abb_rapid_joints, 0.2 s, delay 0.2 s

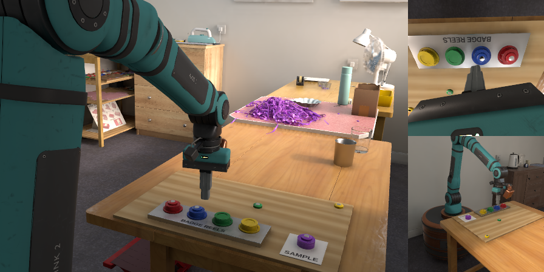R joints 9 6 112 0 61 -9, 667 -99 77, 0 0 -100, 0 100 0, 0. Camera -244 -292 508, 94 21 -29, 22 -97 3
MoveAbsJ [9.2,6.2,112.4,0.0,61.3,-9.2], vmax, fine, tool0;
g_MoveTo 0.0;

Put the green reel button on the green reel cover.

MoveAbsJ [15.3,14.2,102.2,-0.1,63.5,-15.3], vmax, fine, tool0;
g_MoveTo 34.0;
